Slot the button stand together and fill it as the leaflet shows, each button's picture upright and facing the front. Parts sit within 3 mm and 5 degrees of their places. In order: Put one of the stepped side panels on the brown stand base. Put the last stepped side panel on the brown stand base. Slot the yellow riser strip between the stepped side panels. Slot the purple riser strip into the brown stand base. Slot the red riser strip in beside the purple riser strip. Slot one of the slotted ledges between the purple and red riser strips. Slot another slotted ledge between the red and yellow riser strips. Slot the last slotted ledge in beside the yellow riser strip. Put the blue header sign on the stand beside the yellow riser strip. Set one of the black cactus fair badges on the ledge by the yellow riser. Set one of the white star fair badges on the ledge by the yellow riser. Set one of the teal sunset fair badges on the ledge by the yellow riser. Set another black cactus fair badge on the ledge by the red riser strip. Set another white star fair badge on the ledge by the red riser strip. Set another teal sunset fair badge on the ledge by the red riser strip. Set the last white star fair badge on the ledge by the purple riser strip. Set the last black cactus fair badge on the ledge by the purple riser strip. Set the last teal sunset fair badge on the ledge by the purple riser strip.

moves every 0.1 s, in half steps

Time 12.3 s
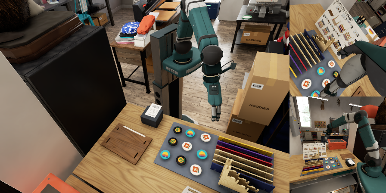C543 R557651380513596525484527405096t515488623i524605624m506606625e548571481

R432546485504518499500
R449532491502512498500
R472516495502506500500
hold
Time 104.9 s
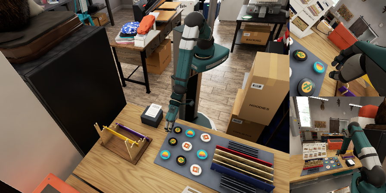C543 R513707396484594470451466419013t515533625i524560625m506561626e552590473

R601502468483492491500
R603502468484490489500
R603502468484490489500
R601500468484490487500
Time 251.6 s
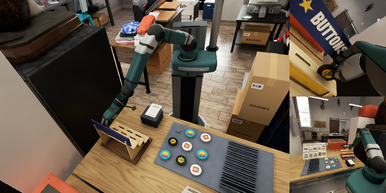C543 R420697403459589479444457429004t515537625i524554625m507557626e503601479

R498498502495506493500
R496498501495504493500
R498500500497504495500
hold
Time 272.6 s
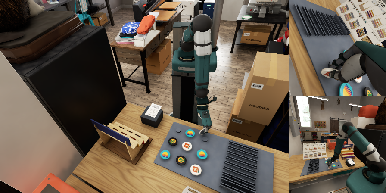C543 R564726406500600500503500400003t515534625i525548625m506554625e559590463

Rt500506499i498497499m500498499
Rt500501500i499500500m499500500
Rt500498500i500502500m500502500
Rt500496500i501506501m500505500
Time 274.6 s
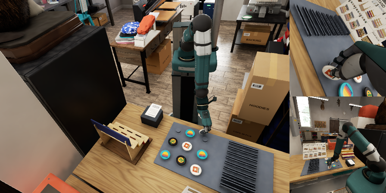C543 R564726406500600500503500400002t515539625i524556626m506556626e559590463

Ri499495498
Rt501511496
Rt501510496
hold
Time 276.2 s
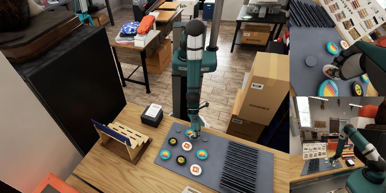C543 R548728398499600493490493401003t515538625i524556625m506556625e550594460

R496516501
R486512501500502500500
R475508502500506500500
R471506503500506500500
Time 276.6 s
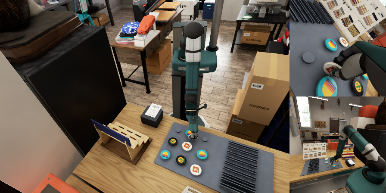C543 R544730398499600493487493401003t515538625i524556625m506556625e548596459

R471506505500506500500
R473506505500506500500
R475506504500506500500
R475506504500506500500
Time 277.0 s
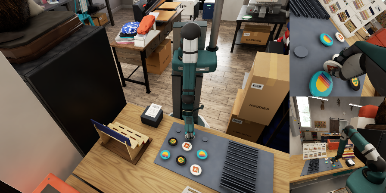C543 R538731399499600494483493402003t515538625i524556625m506556626e545597459

R475506504500506500500
R477508504500504502500
R477508504500504502500
R479508506500504500500
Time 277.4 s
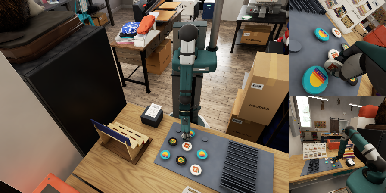C543 R534733400498600493480493402003t515539625i524556625m506556626e542598458

R481508505500504500500
hold
R496502501
Rt499506498m500496498
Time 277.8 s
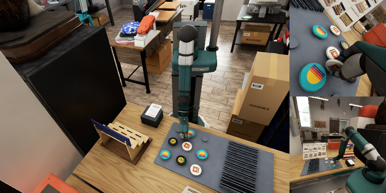C543 R532734400498600493478493403002t515539625i524556625m506556626e541599458

hold
hold
Rt500503499i500499500m500498499
Rt500501500i500501500m499500500
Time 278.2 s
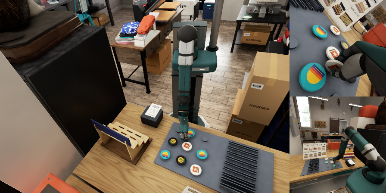C543 R532734400498600493478493403003t515538625i524556625m506556625e541599458

Rt500498500i500502500m500502500
Rt500496500i500504500m500504500
hold
Rt500497500i500502500
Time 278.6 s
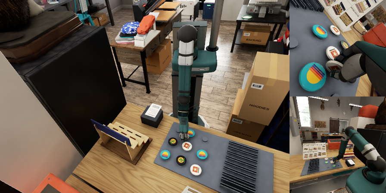C543 R532734400498600493478493403010t515535625i524560625m506560625e541599458

hold
hold
R500492500
R500478500
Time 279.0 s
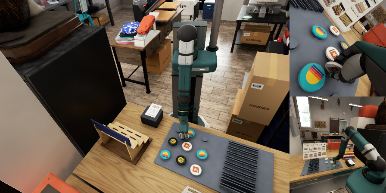C543 R532732400498600493478493403012t515533625i524560625m506560626e541598458

R502470500
R502468500
R502476498
R500488498
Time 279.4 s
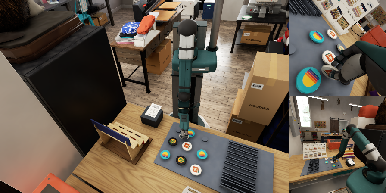C543 R532727400498600493478493403012t515533625i524560625m506560626e542593462

hold
hold
Rt500507500i500496500m500495500
hold
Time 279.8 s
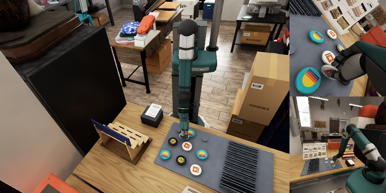C543 R532726400498600493478493403007t515536625i524558625m506558626e542593462

Ri500495500m500494499
Rt500502499i500495500m500499499
Rt501506498i499499499m500498499
Rt501511496i499498498m500497498
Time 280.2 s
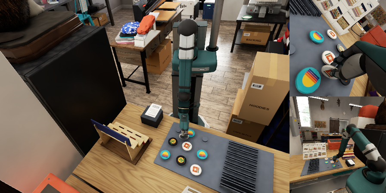C543 R532726400498600493478493403003t515538625i524556625m506557625e542593462

Rt502514495i499497498m500494497
Rt501512496
Ri499495499
Ri499494498m499494498
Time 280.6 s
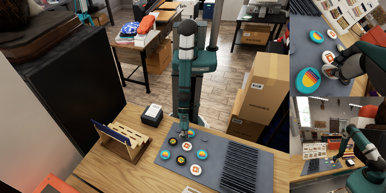C543 R532727400498600493478493403002t515540624i524557625m507556625e542593462

hold
R496494501
R474470499500504502500t501510497i499496499m500495498
R448446496497508504500t501509497i499497499
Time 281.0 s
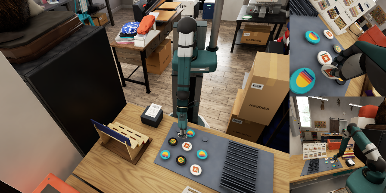C543 R528722400497600493476492403002t515539624i524557625m506556626e541591464

R427440497497510506500m500496498
R413446496497510508500t501508498
R410450494497510508500
R408450493497510508500
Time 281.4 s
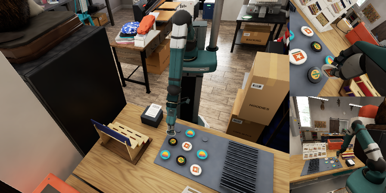C543 R510710398491599491469488405003t515539625i524557625m507556625e536585472

R407448495497510508500
R407450497499510508500
R405452497499510508500
R405458495498510510500
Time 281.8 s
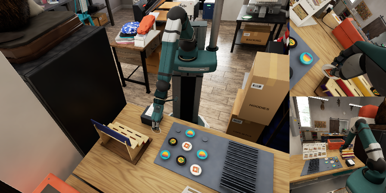C543 R489699397485598490463485408003t515539625i524557625m507556625e531582478

R401466494498508510500
R399472496498508510500
R397480495498508510500
R397484495498508510500
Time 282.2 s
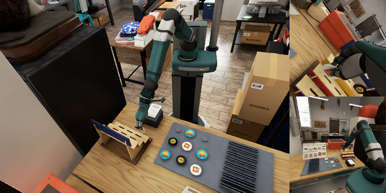C543 R467694396478597490459481411003t515539625i524557625m507556625e524584479

R397486495498508510500
R397486495498506512500
R397486495498506512500
R403488494498506510500
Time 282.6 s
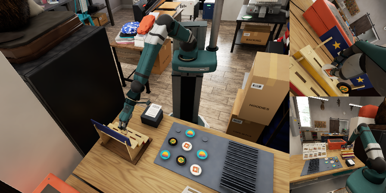C543 R445690394470595491456477413003t515539625i524557625m507556625e516590478

R429502497501504508500
R460518499
R482520501
R496516501
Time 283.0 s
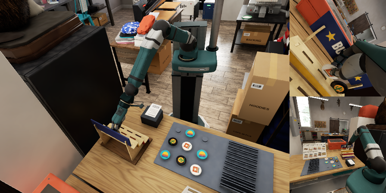C543 R437693394467594492455477414003t515539625i524557625m507556625e511595477

R500508502498500502500
hold
hold
hold
R502500498502498500500
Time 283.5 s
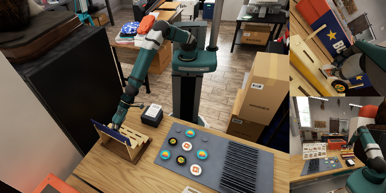C543 R437694394467594491455476414003t515539625i524557625m507556625e510596476

hold
R500502498
R500504500502500498500
R502504502
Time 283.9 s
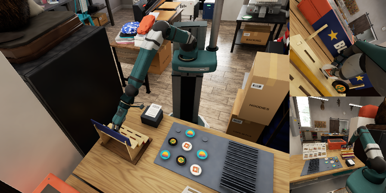C543 R437695394467594492456478413003t515539625i524557625m507556625e510596476

R502504502500500500500
R502504502
R500504500
hold
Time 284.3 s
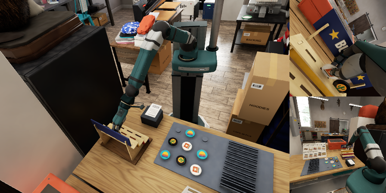C543 R437696394467594492456477413003t515539625i524557625m507556625e510596476

hold
hold
R500502500502498502500t500507498i500498499m499497499
R500504500503496505500t500506498m499498499
R502504500t500505498
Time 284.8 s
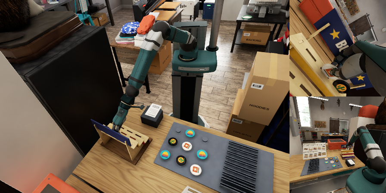C543 R437696394466594493457477412003t515539625i524558625m506556626e510597476

Rm500498499
R500502498497500504500
R498502498490498508500
R500502498488500512500t499504499i499498500
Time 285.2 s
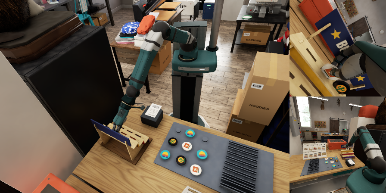C543 R437696394462592490459473413003t515539624i524558625m506556625e510597476

R500504498488500510500
R499504496488502508500i499497499
R498506498487502506500
R498504500491502506500
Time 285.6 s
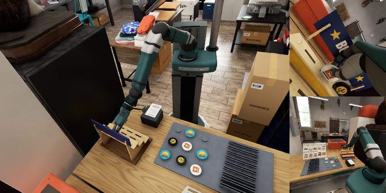C543 R437697393457588482460463416004t514539625i524557625m506557626e510598475

R500502500495500503500
hold
hold
hold
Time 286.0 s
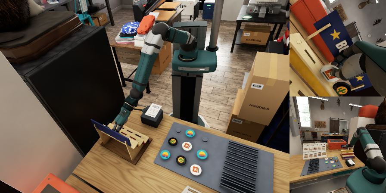C543 R437697393455587480460461417004t514539625i524557625m506557626e509598475

Rt500502500i500499500m500499500
Rt501500500i500499500m500499500
Rt500498500i500502500m500502500
Rt500496500i500504500m500504500
Ri500504500
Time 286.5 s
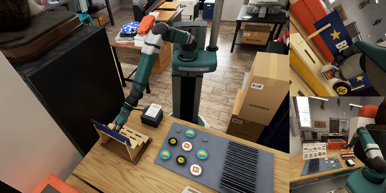C543 R437697393455587480460461417008t514537625i524559625m506559626e509598475

Rt500496500m500502500
Ri500499500
Rm500500499
hold
hold
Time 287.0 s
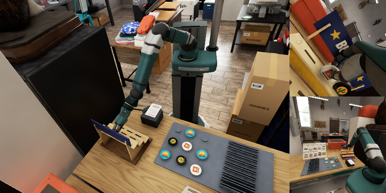C543 R437697393455587480460461417013t514533625i524560626m506561625e509598475

R496498501498498510500
R493496503496494520500
R494496501497496516500t501500500
Rm500499500
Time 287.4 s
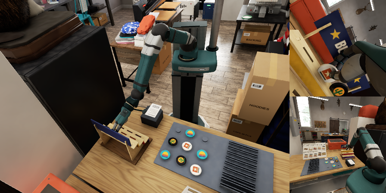C543 R435696393448582477467456417013t515533625i524560626m506561625e509599475

R498500498
R500498498
R502494500
R502488502
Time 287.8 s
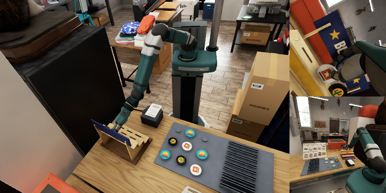C543 R435696393448582477467455417012t515533625i524560626m506560625e509599475

R502480502
R501474504
R506472511
R511472518
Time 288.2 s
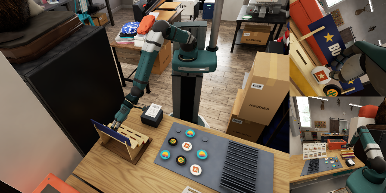C543 R436691394448582477467455417012t515533625i524560626m506560625e511595477

R508482514
R503494505
hold
hold
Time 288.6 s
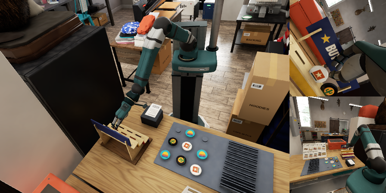C543 R437689396447582477467456417012t515533625i524560626m506560625e512593478

R542512504503498492500t500495500i500505500m500505500
R584526507505494483500t500484500i500517500m500517500
R598532508508494481500
R598534508508494481500
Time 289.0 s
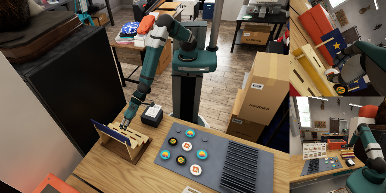C543 R452693397456587479465462414037t515521625i524573626m506573625e517589478

R598534508510494481500
R600532508510492481500
R601532506510492481500
R601534504511492482500
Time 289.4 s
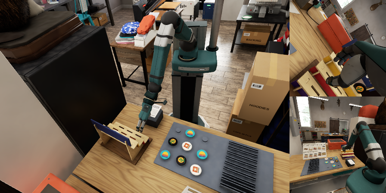C543 R474701399470594482466472410045t515517625i524577626m506577625e524586477

R601534506511492482500
R601534506511492482500
R601532504511490484500
R603532505513490484500
